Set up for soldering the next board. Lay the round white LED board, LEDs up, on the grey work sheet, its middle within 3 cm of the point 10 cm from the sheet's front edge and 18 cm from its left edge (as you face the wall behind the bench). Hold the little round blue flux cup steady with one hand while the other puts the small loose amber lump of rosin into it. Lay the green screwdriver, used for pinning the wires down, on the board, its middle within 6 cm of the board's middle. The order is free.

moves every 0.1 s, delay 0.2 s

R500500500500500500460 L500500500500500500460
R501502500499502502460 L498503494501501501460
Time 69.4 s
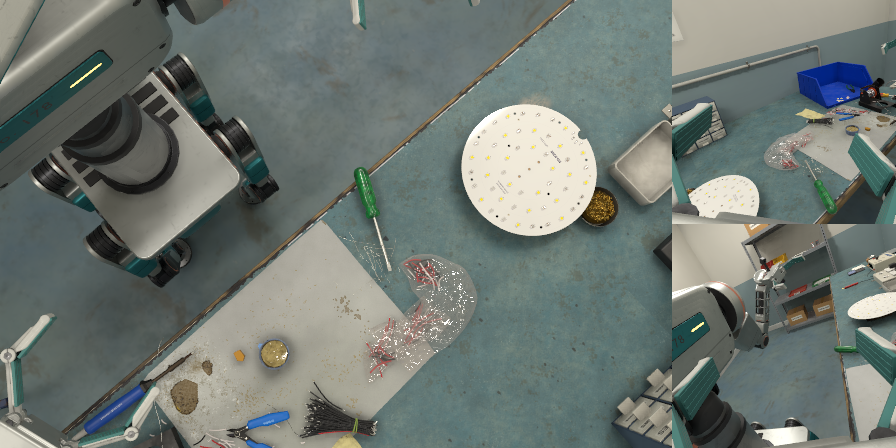C581 R428681239557507582579523443144e330730210 L527679349504507400407538499144e480745427

R504504500498504505460 L495508485502501502460
R507508501497508509460 L490515471504503504460
R510512500496511513460 L486522457505504505470
R512516501495514516460 L484528448507505507500
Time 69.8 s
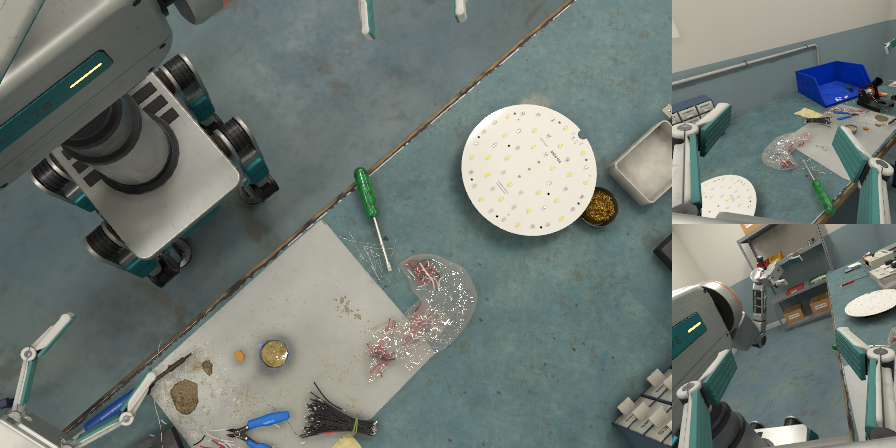C581 R429682239560511580576526440095e329729210 L526681345503509400407536500097e480745427

R513517500494516518462 L484531442508506507500
R514518500494516519500 L485533441508507507500
R513518500493517519500 L484534440508508507500e520497489
R513519500493517519500 L482534441508508506500e522497487
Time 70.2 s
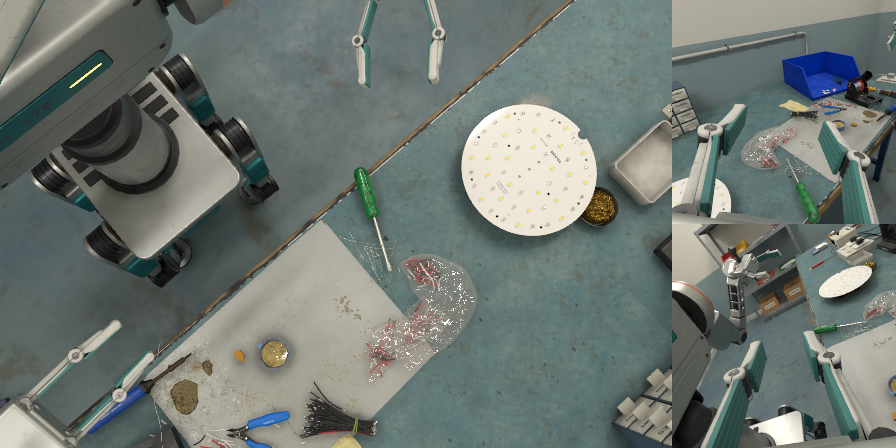C581 R433688239568527568559535428044e325724207 L521690328495517401405529509084e483745425

R513519500493517518500 L478533441508508506500e524497484
R513520499493516518500 L474533442508509505500e525496483
R513520499493516518500 L472533443508509505500e526496480
R513521499493516519500 L473534444508510504500e528496475
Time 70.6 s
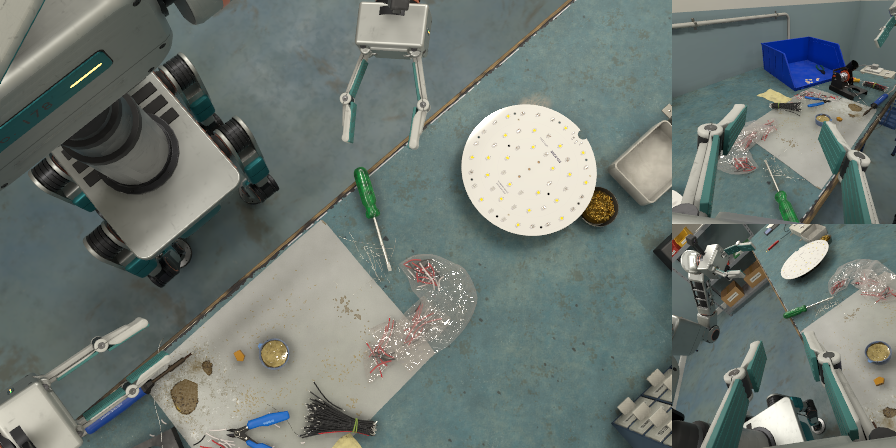C581 R437693239571544555540539417044e325719204 L516699311486523404404522519084e489744422

R512522499493517519500 L475535444508511504500e529497470
R512523499492517519500 L476536444508512503500e529498464
R512524498492517518500 L477537443508513503500
R512525498491516518500 L477537444507513502500
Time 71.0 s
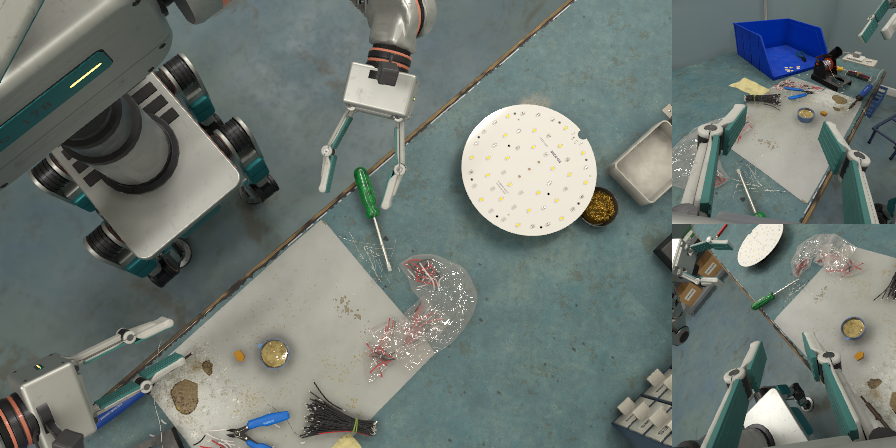C581 R441701239567564537514538409044e331709199 L506711291472531409407514533084e499743412

R511527497491516518500 L477538444507514502500
R511530496490516518500 L476538444507514501500
R511533495490516518500 L476539445507515501500e516501442
R510541494489515518500 L476539445507516500500e513500439
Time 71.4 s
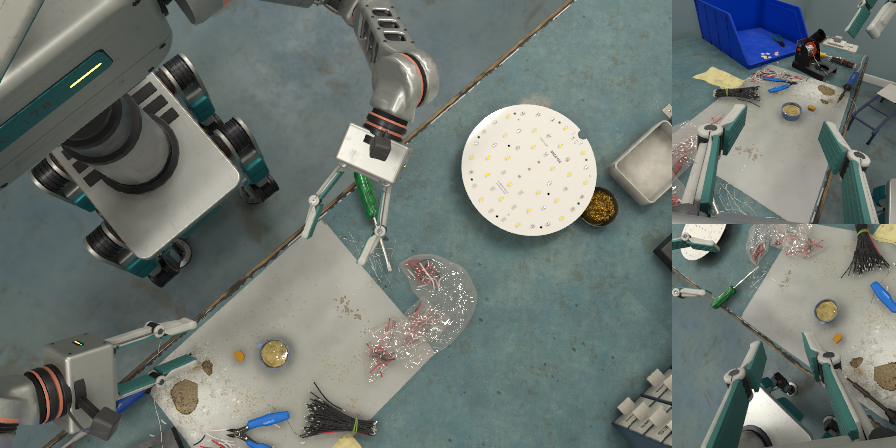C581 R445710238558579519490530405044e342701196 L499723273458537417413509548084e507743397

R509549491487514517500 L476539445507517500500e510498436
R509558489486513516500 L476539446506518500500e508495435
R509563488485511514500e532493504 L476539447506517500500e506492434
R510560489488509511500e526493504 L479535453506516500500e503491440
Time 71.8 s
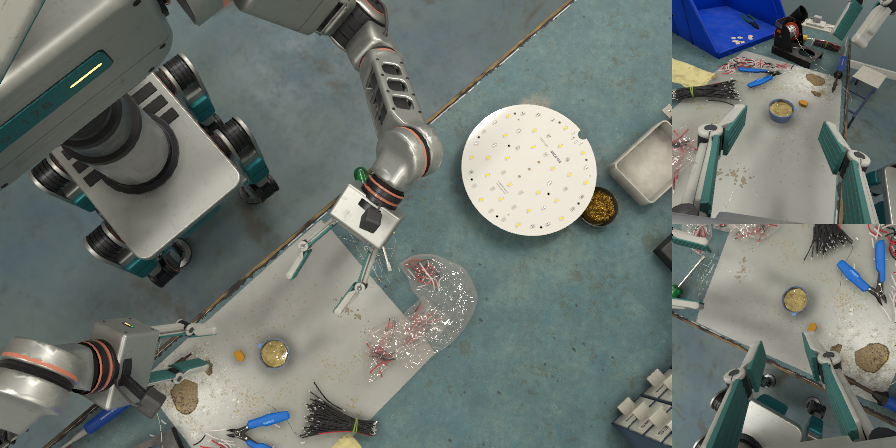C581 R448724236543590500471514405044e353696195 L491735256443542429423504564084e511743377

R510551491492505507500e517493502 L483528461505513499500
R508535493e509495501 L488519473503509499500
R504520497498501501500
hold
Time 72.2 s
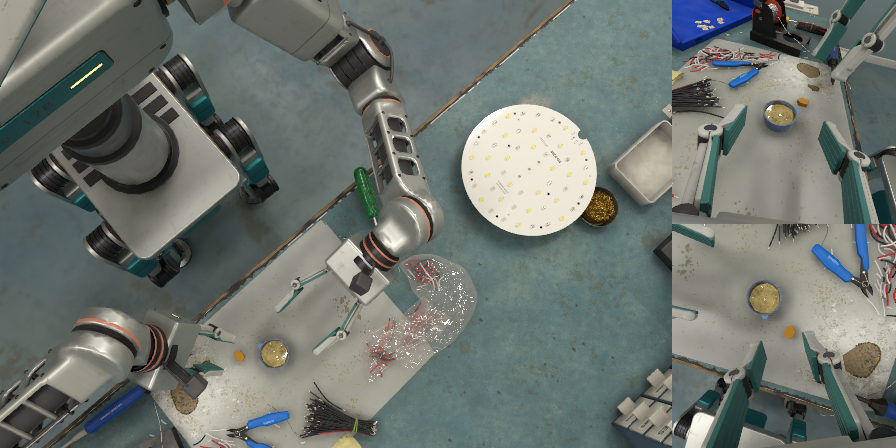C581 R452741233533594488463501407044e360694196 L485745243433545442434500575084e511740360

hold
hold
R500502499500500500492 L499501499500500500494
R502511498 L495507496
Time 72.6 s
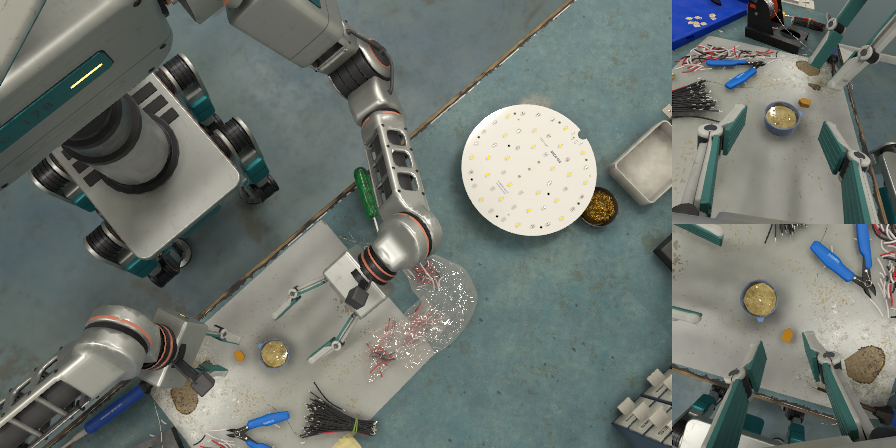C581 R452743233533593487462500407044e360694196 L484746241432546443436500576084e511740358

R505522496 L489514492
R507531495e501509503 L483521487
R508535495e501509503 L480524484
R508532496e502508503 L480522484
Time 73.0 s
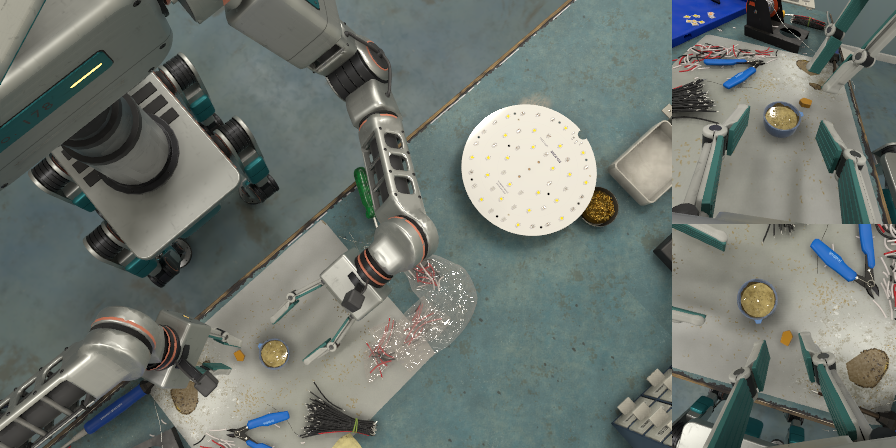C581 R453747232533594487462500407036e360695197 L482749240432546443436500577078e510740357

R507526497500501500476 L482519486
R505517498 L484515487
L486512489
L490508492
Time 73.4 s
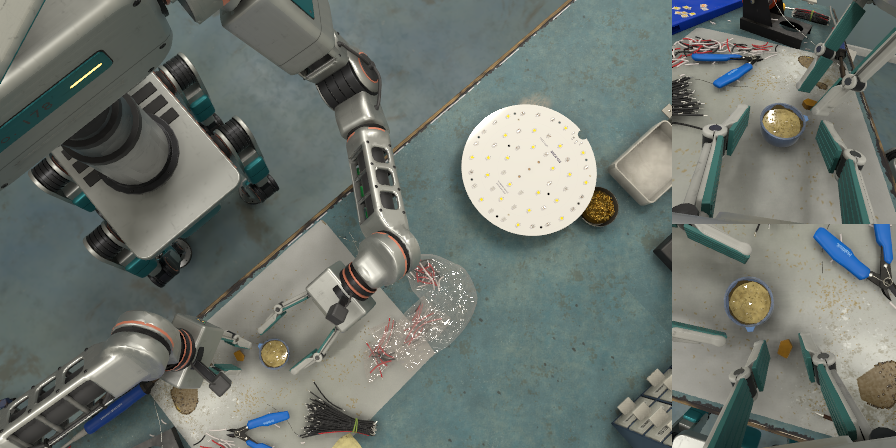C581 R456758230532594486462500408035e361699198 L475756234432546443436500577078e505743353

hold
hold
L500500499500500500472
R500501500500500500490 L500500500
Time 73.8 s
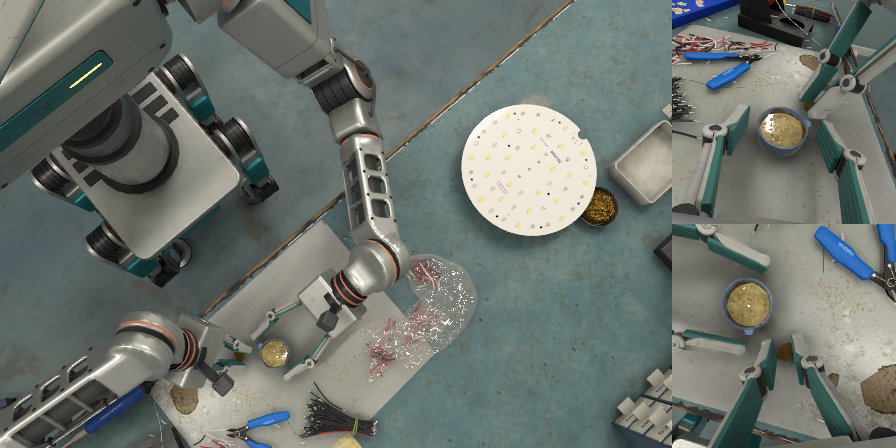C581 R456758230532594486462500408018e361699198 L473758232432546443436500577078e503744351

hold
hold
L500500500
hold
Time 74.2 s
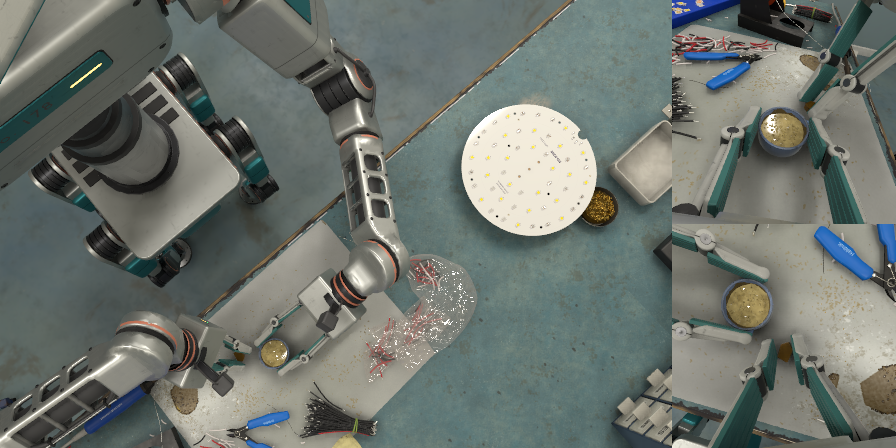C581 R456758230532594486462500408018e361699198 L473758232432546443436500577053e503744351

L500500500500500500496
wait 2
R500490500
R503478500
R513462500500502500500
R525456502500505500500
R539468504500508500500e542474509
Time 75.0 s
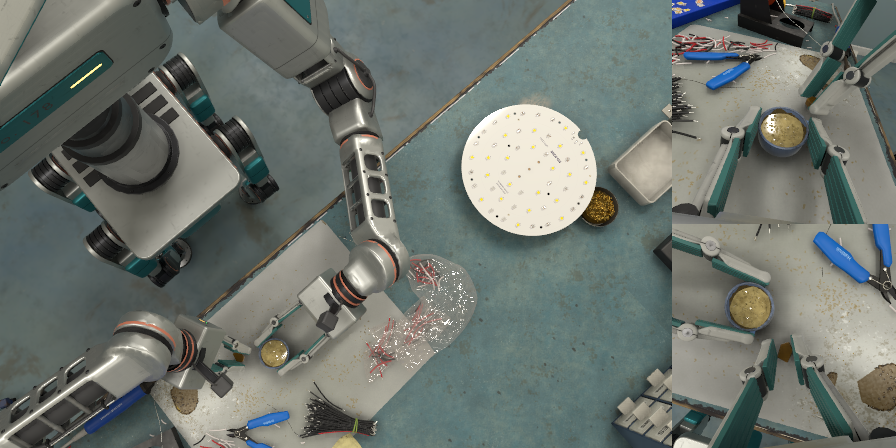C581 R456755230533594486461500408018e361698198 L473758232432546443436500577053e503744351

R546487505500510500500e547480515
R537509504500508500500e537493514
R523522502e521502510
R509527501500502499500e507506504
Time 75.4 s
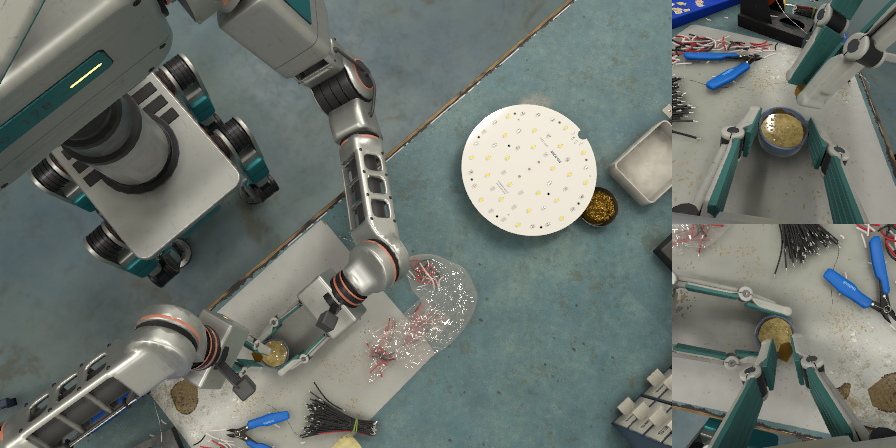C581 R469746231530594483453500412018e376689201 L473758232432546443436500577053e503744351

R503523500500501499510e501504501
R501515500500501499506
R500507500500500500500
R500503500
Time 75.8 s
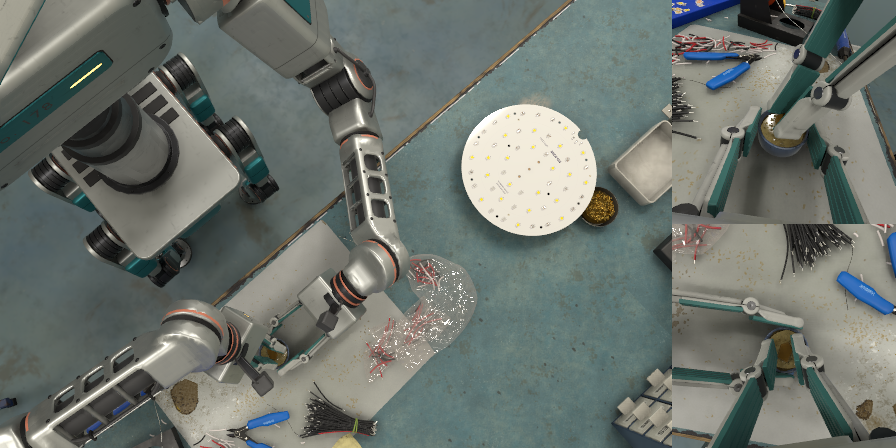C581 R472753232530594483451500413018e378690202 L473758232432546443436500577053e503744351

hold
hold
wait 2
R500490500
R499477500
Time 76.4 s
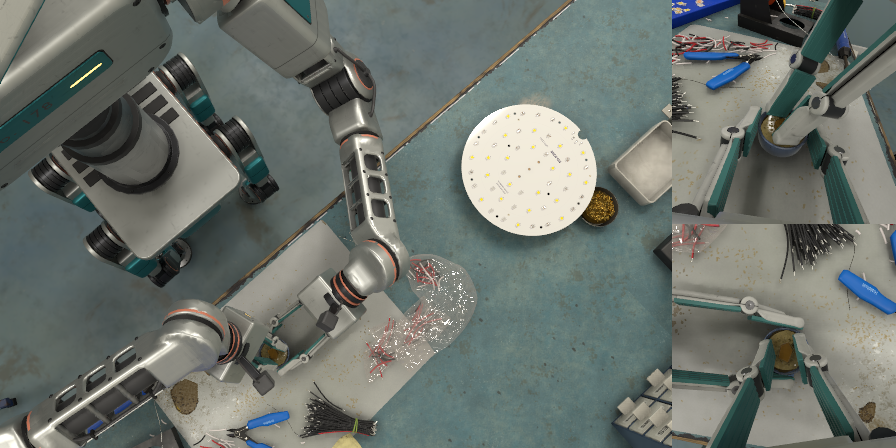C581 R472754232530594483451500413024e378690202 L473758232432546443436500577053e503744351

R494458498500500499500
R487445496 L500498500
R474442493499499498500 L498490498
R463445490499499497500 L493482494500498500500
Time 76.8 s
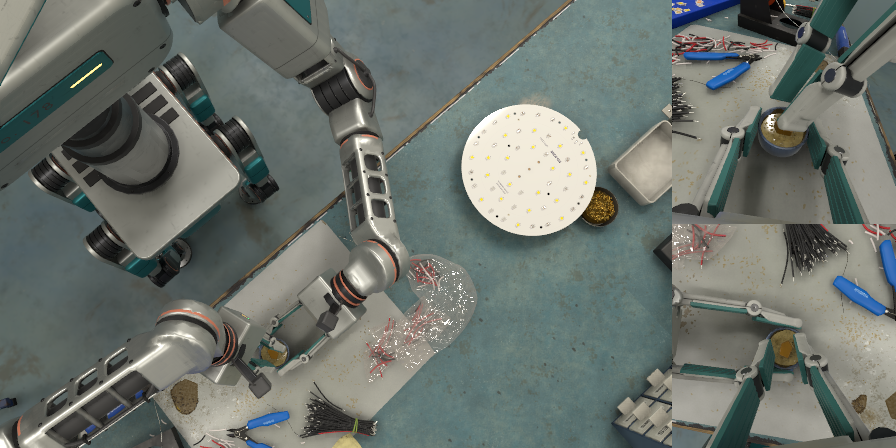C581 R470744231531593483451500413024e377684200 L473758232432546443436500577053e503744351

R452451488498499497500 L481481483500493500500
R445456486498499497500 L466486471500488500500e476512485
R442460485498498497500 L455492462500484500500e464518481
R440461484498498496500 L452496458500482500500e457519478
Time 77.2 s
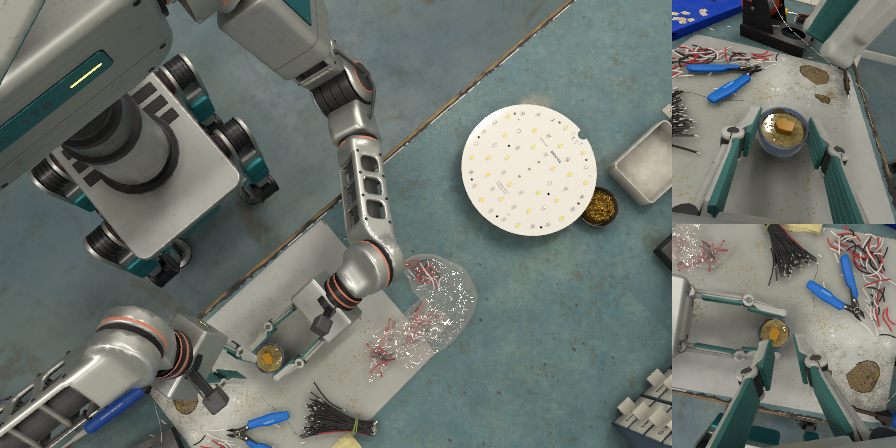C581 R457727228535592481452500412024e363675195 L468753228435546440432500573053e501745349

R440461484498498496500 L455502459499482500500
R440461484498498496500 L461508465499484500500
R440461484498499497500 L473514476499489500500
R440462485498499497500 L485517487500493500517
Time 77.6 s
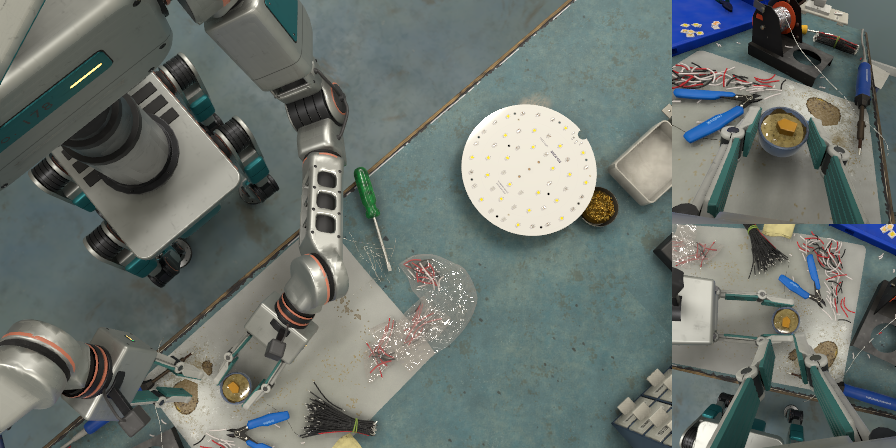C581 R438714223540589480454501411024e341670192 L454753216447546429420500559053e488750342

R440461485498498497500 L495514495
R441461485498498497500 L498509499
R442461483498498497500
R445462483498499497500
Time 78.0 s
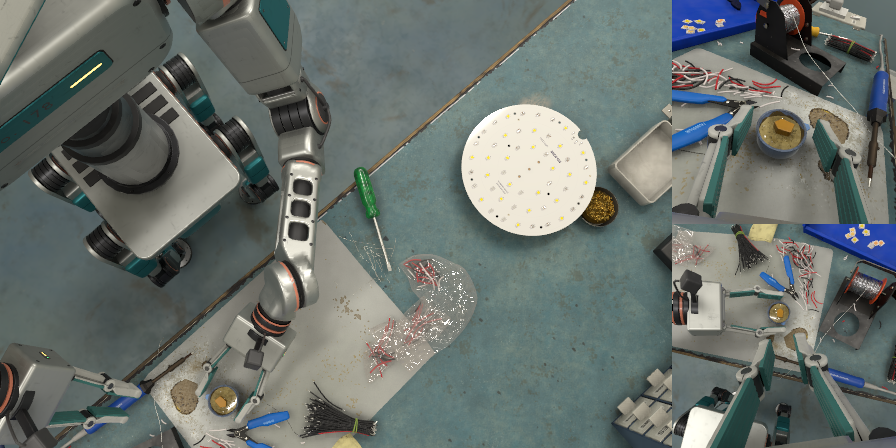C581 R419702218544587478456500410024e318667195 L450758212451546426416500555070e483752342

R453468486499499497500
R461476491499499498500
R475486495
R487493498
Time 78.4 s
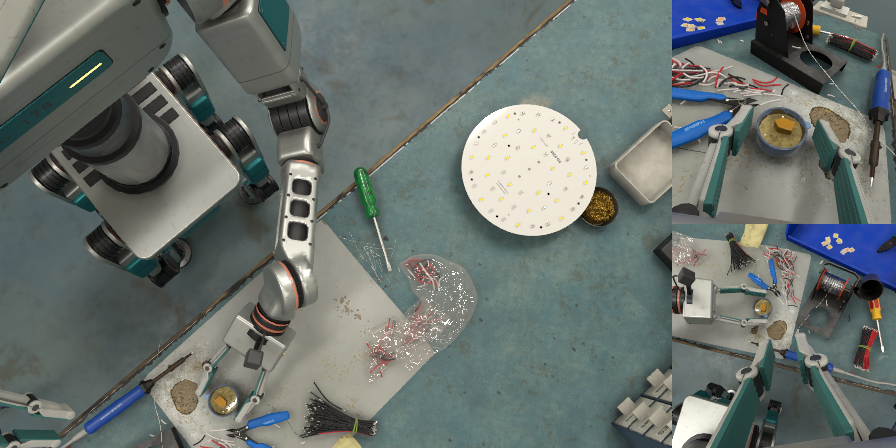C581 R403691214548585478457500410024e298666202 L450758212452546426416500554070e483752342

R495498499500500500500
hold
hold
hold
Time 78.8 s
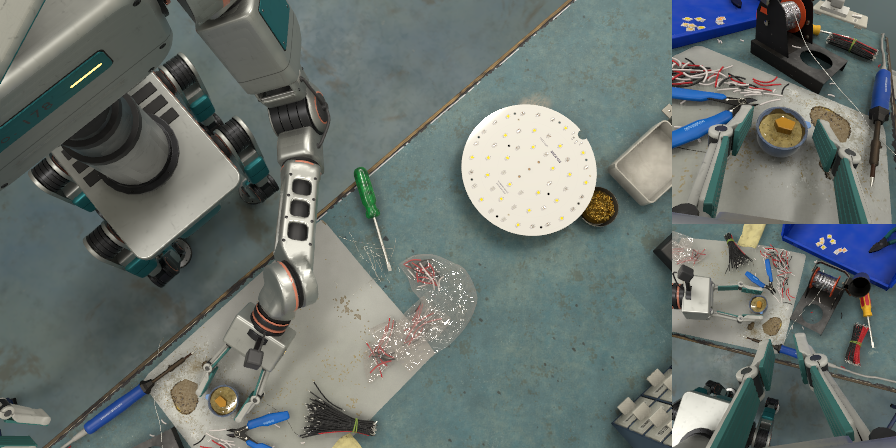C581 R400690213548585477457500410024e294666204 L450758212452546426416500554070e483752342

L505491507
R500500500 L510483516500500500480
L520473529499498502500
L528470540500496505500e517504533
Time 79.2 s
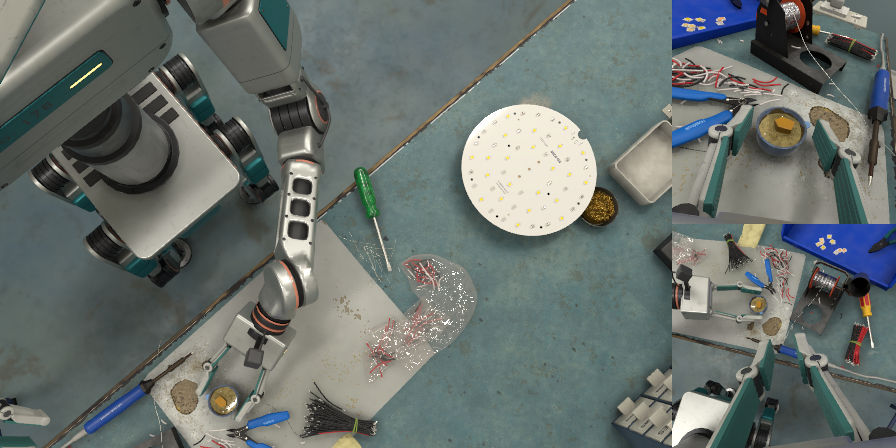C581 R400690213548585477457500410024e294666204 L451756214452546426416500554069e484752343

L536474548499493511500e510511546
L541481553499489515500e501515555
L544488555499487519500e493517562
L546491556499485520500e488516563
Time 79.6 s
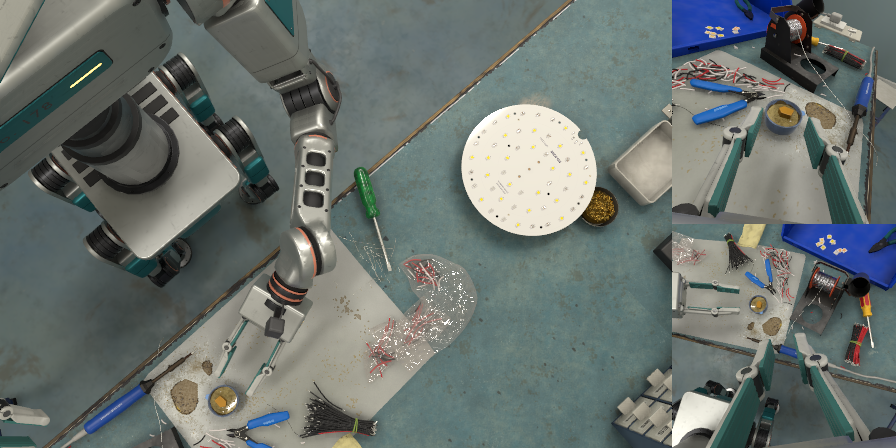C581 R400690213548585478457500410024e294666205 L460748226453543423413494550050e488754351

L546492556499485521500e484514562
L546492556499485521500e480511560
L546492556499485521500e477508558
L547493557499484521500e475506555
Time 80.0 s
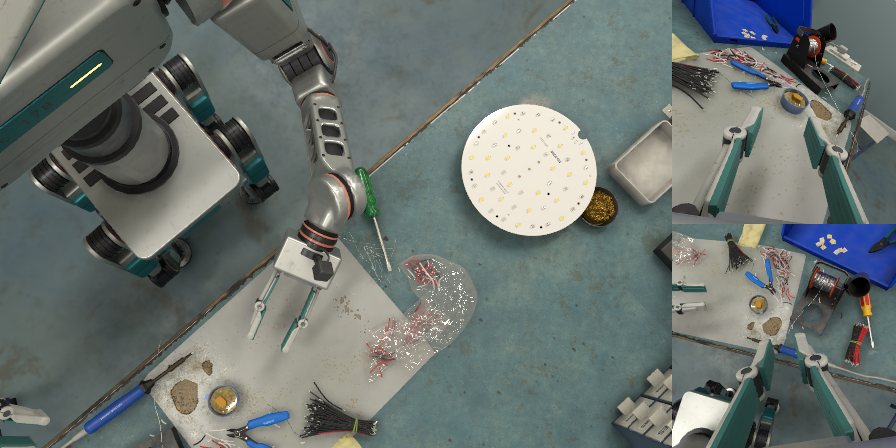C581 R400690213548585478457500410024e294666205 L474745243458532415410476536050e486759371

L547494557499484521500e473504552
L547495557499484521500e471502548
L547494557498485521500e469501543
L547495558498485521500e468499539
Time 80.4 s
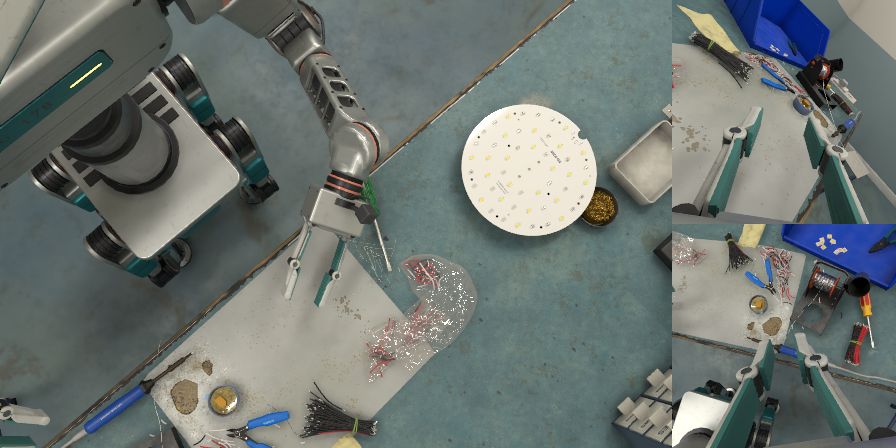C581 R400690213548585478457500410024e294666205 L491742263468522408414453519050e477761392

L547496558497485521500e468499535
L547497558497484521500e468498531
L547497559497484521500e469498527
L547497559497484521500e471497523
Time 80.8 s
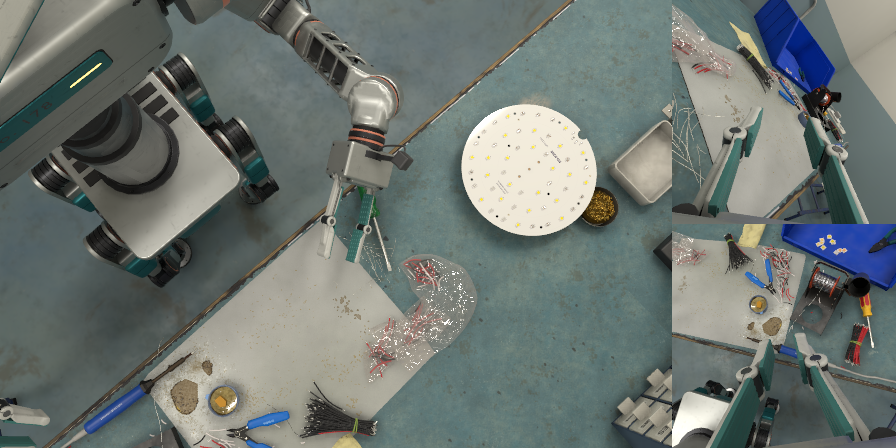C581 R400690213548585478457500410024e294666205 L506741281479514403425435507050e467761404

L547498559496485521500e473497519
L547499559496485521500e476497516
L547500560496485521500e479497513
L547500560496485521500
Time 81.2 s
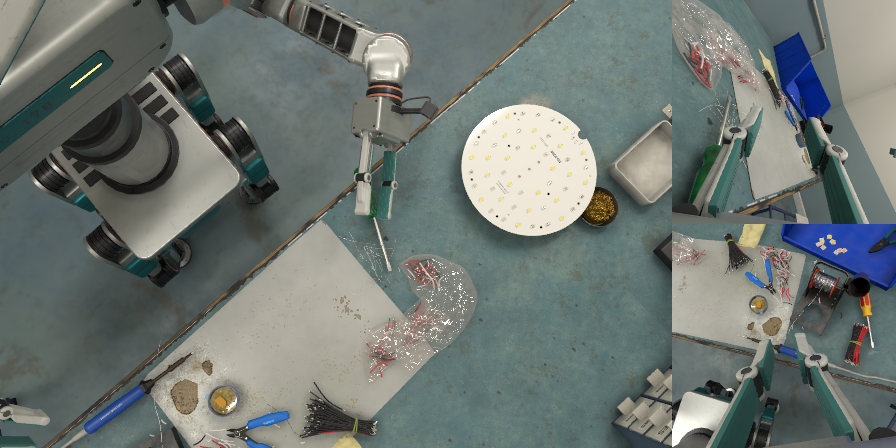C581 R400690213548585477457500410024e294666205 L520740300493508401441419498050e459760411

L546501561496484521500
L546501561495484521500
L546502561495484521500e491497507
L547501561495485521500e496497506
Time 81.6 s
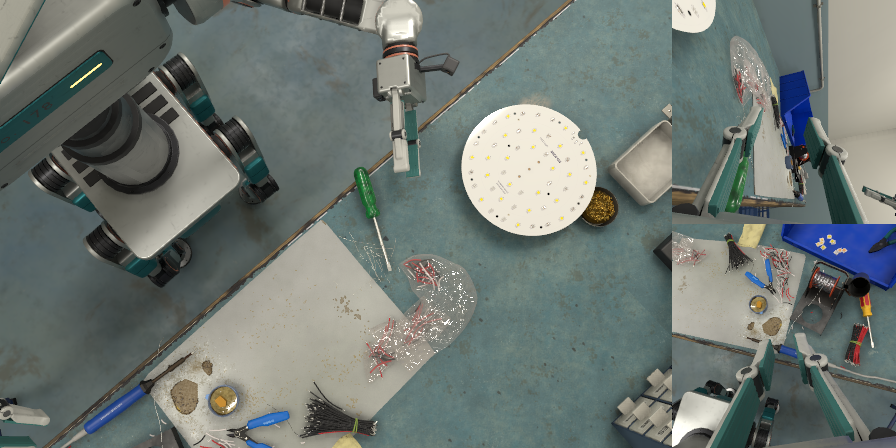C581 R400690213548585477457500410024e294666205 L533740316506505400459409493050e455759414

L547501561495485521500
L546503559495485521500
L544510552496485519500
L541518542496487517500
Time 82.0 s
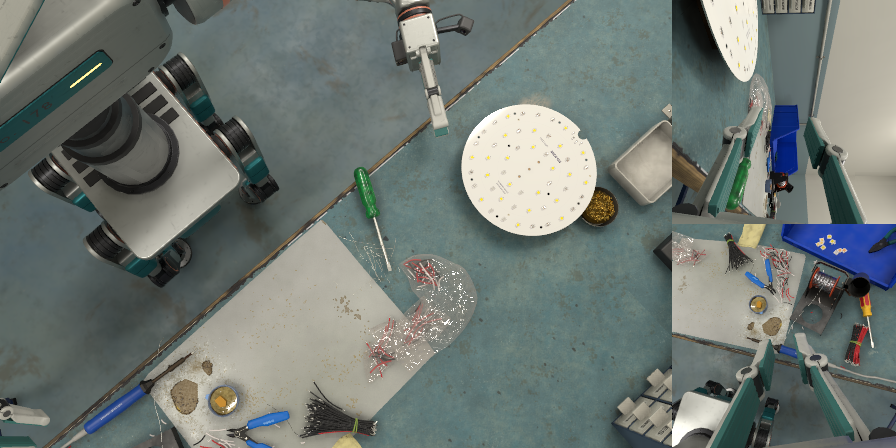C581 R400690213548585477457500410024e294666205 L550740337523503403485401493050e454757418

L531525523497491512500
L520528506e504505489
L510522497
hold
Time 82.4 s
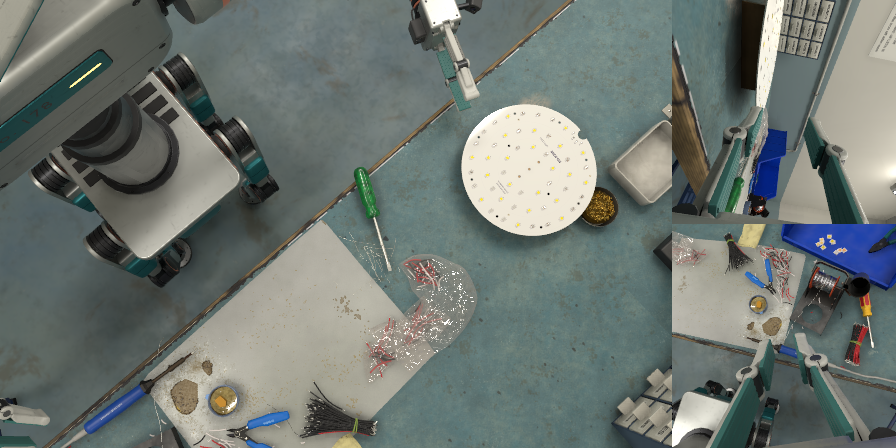C581 R400690213548585477457500410024e294666205 L560745347533504406500400496050e456757419

hold
hold
hold
hold
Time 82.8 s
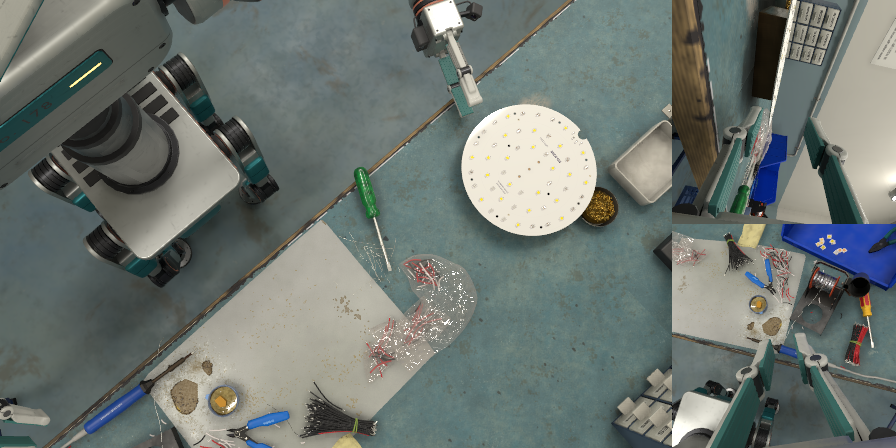C581 R400690213548585477457500410024e294666205 L562750346534504406501400496050e456758416

L503500492500499500500
L506501483
L508501474500498500500
L510501471
L510501472
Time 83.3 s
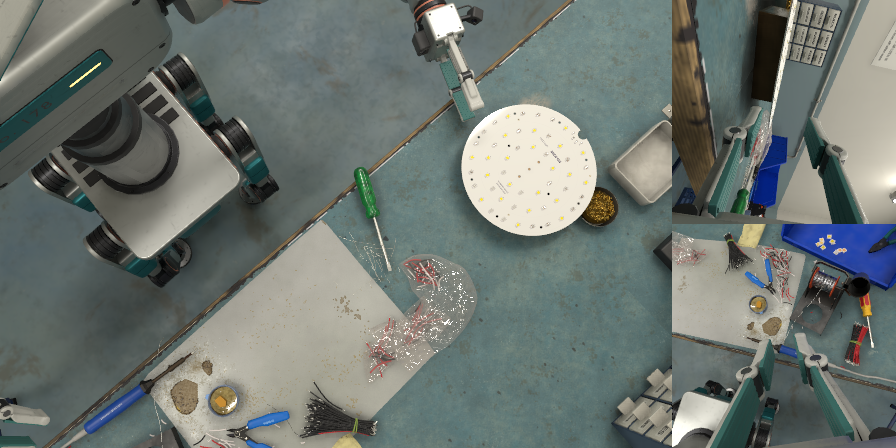C581 R400690213548585477457500410024e294666205 L563750342535504406501400496050e457759414

L510501474
L509501477
L508500480
L505500486
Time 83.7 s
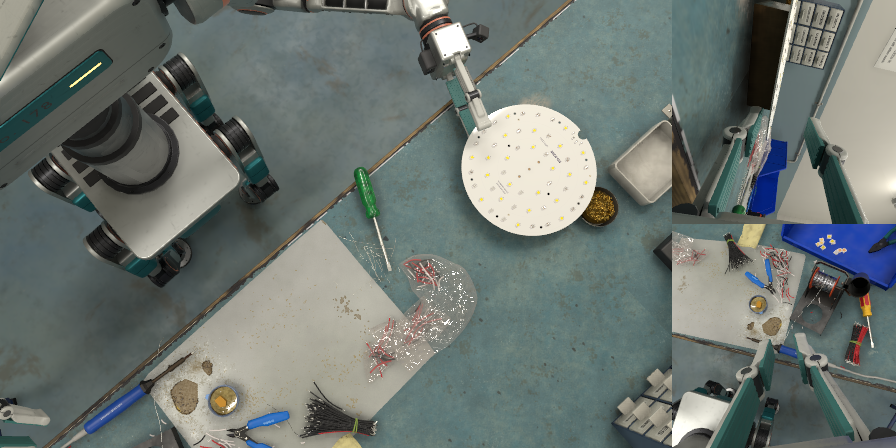C581 R400690213548585477457500410024e294666205 L566750333536504407501400496050e461760409

hold
hold
L500500499500500500460
L500500500500500500460
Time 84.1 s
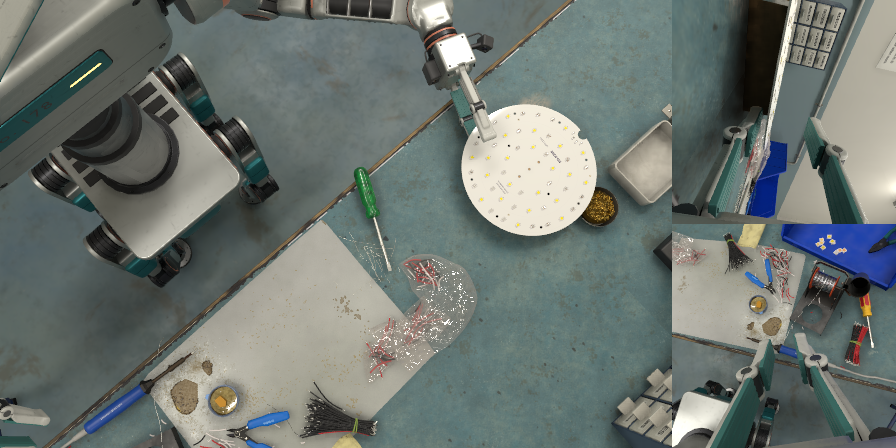C581 R400690213548585477457500410024e294666205 L567750330536504407501400496050e462760408

L500501500500500500460
L500501500500500500463
L500500500
hold
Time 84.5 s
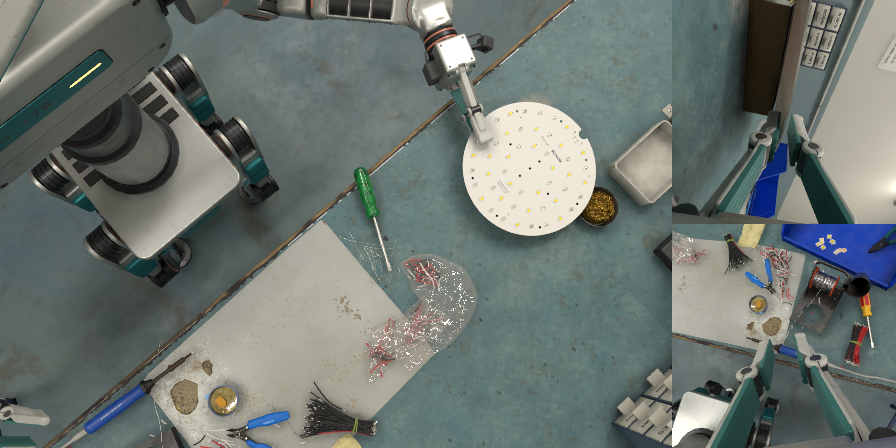C581 R400690213548585477457500410024e294666205 L567750330536504407501400496010e462760408

hold
hold
hold
hold
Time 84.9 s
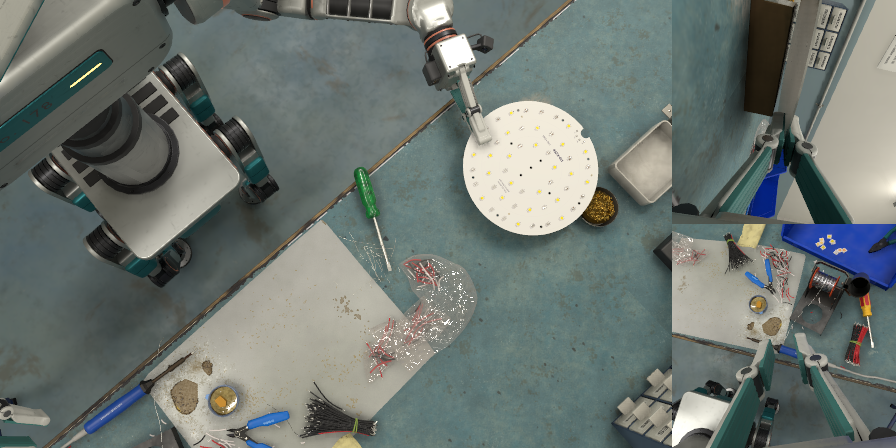C581 R400690213548585477457500410024e294666205 L567751330536504407502400496001e462760408

L499489499e501501499
L495478497500501500500e501500501
L483471489500503499500
L468472480499507499500
L454481471498510499500
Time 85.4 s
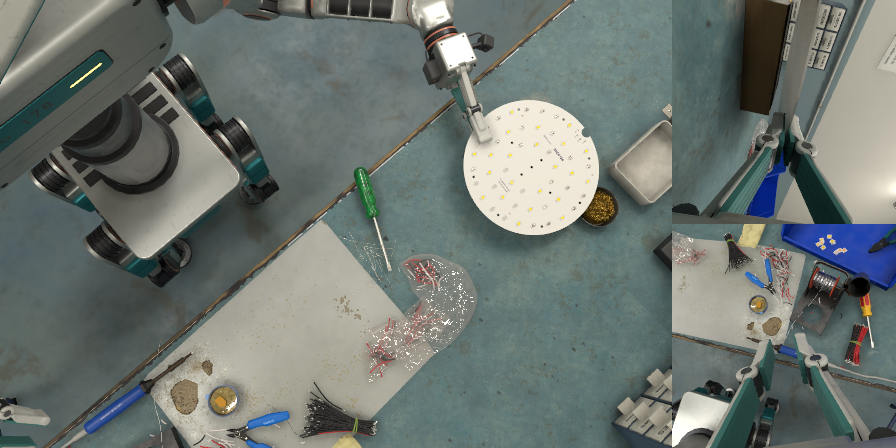C581 R400690213548585477457500410024e294666204 L567748329536505407502400496001e463760408

L446490465498512499500
L441496462498514499500e480503497
L439498461498514499500e480503496
L437499462498514499500e481503496
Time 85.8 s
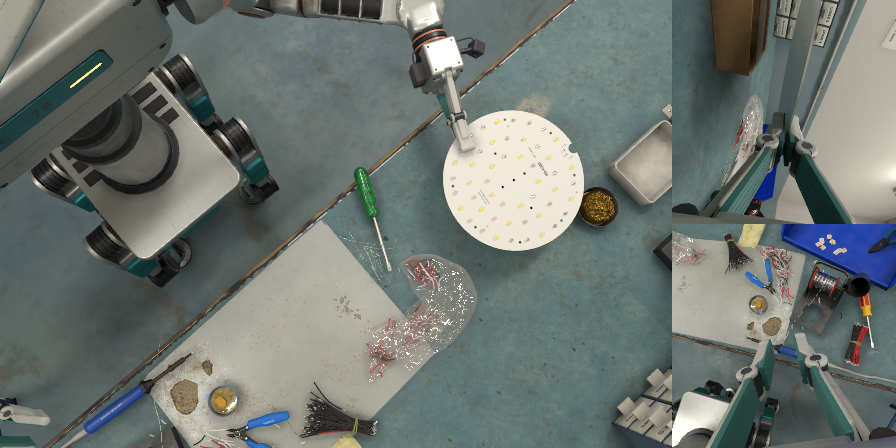C581 R400690213548585477457500410024e294666204 L553741320526504404501400496001e458761409

L437500463499514500500e481502497
L436501464499514500500e482502497
L436501465499514500500e482501497
L435502467498514499500e482501498
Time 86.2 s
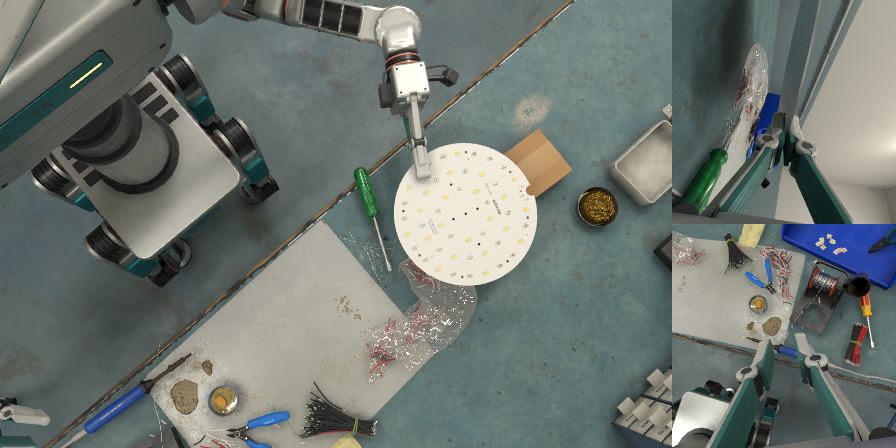C581 R400690213548585477457500410024e294666204 L533741308511503401501400497001e451761408

L434501468498514499500e482500498
L434502469498514499500e483500499
L433503471499514500500e483500498
L432504472499513500500
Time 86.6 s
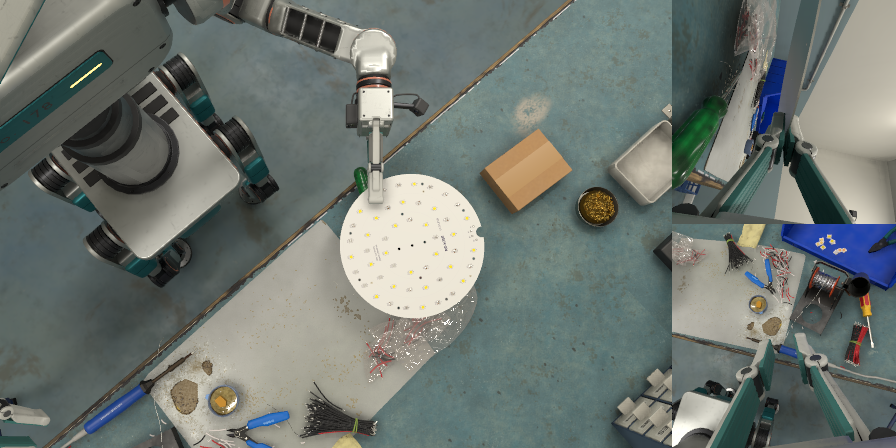C581 R400690213548585477457500410024e294666204 L512742298496502400500400498001e445762407

L432504474499513500500
L432504475498513500500
L432505475498513500500
L433506476498513499500e487500495
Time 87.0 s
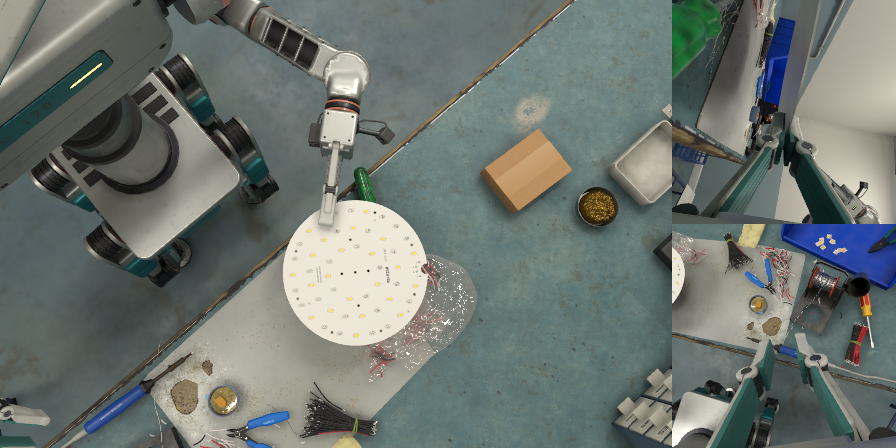C581 R400690213548585477457500410024e294666204 L493743290484502401500400498001e441761407

L435509477499513499500e487500494
L444518481499511499500
L456528485499509500500
L472534490
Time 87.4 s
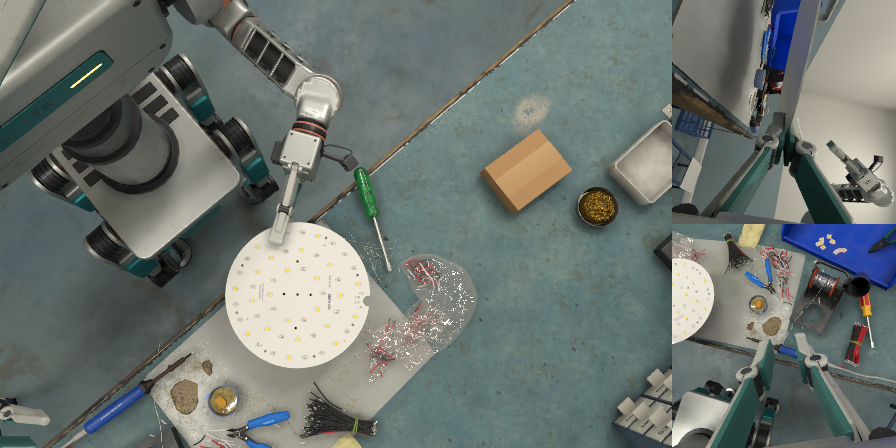C581 R400690213548585477457500410024e294666204 L472745282470501405500400500001e436761406

L485533495
L493523498
hold
L499505500
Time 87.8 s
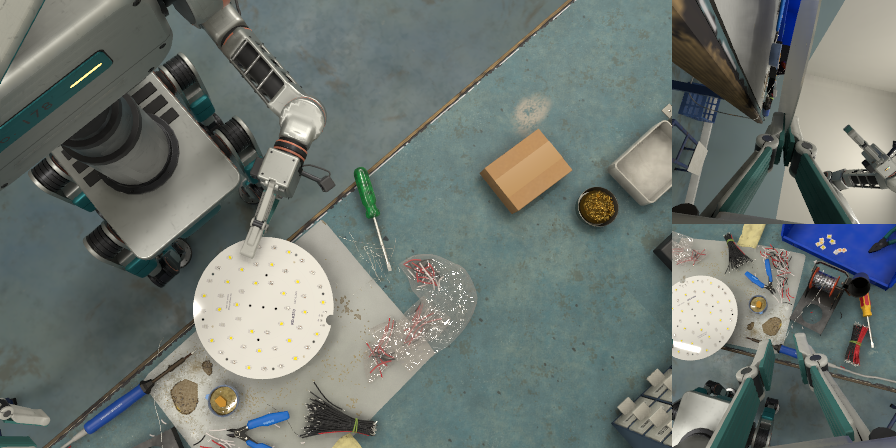C581 R400690213548585477457500410024e294666204 L461754278463500407500400500001e433761406

hold
hold
hold
L500505500
